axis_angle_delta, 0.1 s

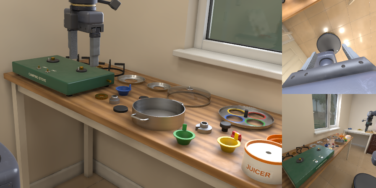R 338 -110 1154, 0 0 -100, -1 -100 0, 86. Base. Camera -124 -813 1350, 65 68 -33, 73 -68 5

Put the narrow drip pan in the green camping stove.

position: 2.6 0.5 1.1; rotation: 0.38 -0.04 -0.93 5.4; gripper: 4.6
